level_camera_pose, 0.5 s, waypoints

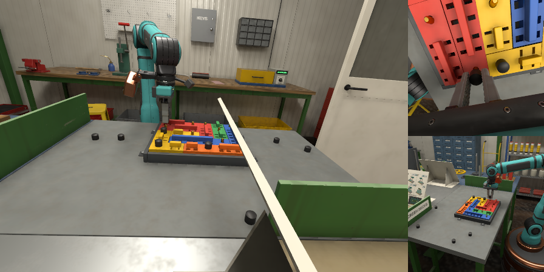R -123 227 667, 0 100 0, 4 0 -100, 21. Camera 303, 3 39 92, 100 -7 0
R469557417500600500504500400021

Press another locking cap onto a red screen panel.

R469562417499600499504499400000
